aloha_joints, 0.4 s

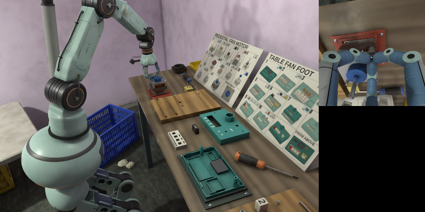R joints -39 24 98 -9 50 -8, 377 313 84, 0 0 -100, 61 79 0, 4, tips 0 -11 133, 10 5 133, -7 4 132. Torso joints 190. Base. Camera 107 -934 633, 20 84 -50, 95 -29 -9
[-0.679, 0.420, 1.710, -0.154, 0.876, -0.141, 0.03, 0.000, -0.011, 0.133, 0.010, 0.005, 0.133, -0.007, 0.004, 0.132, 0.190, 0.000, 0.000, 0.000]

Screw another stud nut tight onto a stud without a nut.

[-0.679, 0.419, 1.713, -0.155, 0.870, -0.632, 0.08, 0.000, -0.015, 0.134, 0.013, 0.008, 0.134, -0.010, 0.006, 0.133, 0.190, 0.000, 0.000, 0.000]
